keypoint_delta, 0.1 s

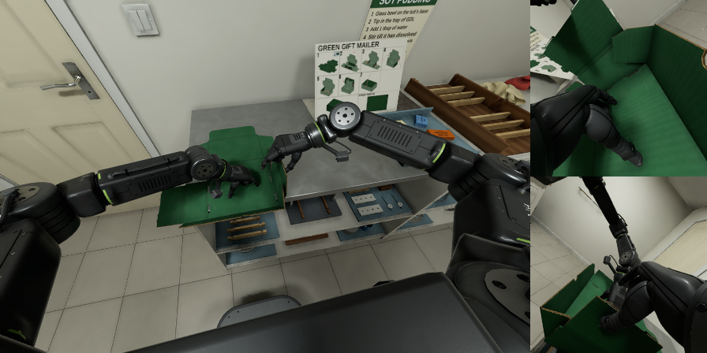R 27 386 332, -42 90 -9, -88 -43 -18, 41, tips 13 3 104, 12 76 105, 5 37 63, -8 34 56, -18 33 50. L -69 524 354, 2 100 1, -89 2 -46, 62, tips 12 12 103, 13 -87 104, 5 -37 62, -8 -34 56, -18 -33 50. Base. Head -12 52. Camera 535, 0 79 62, 100 0 0

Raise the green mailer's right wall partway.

R496471513522503505525518510t499502500i500500500m500500501r500500500l500500500 L493494500520499511481500489t492484503i502512503m501500501r500500500l500500500 B500500500
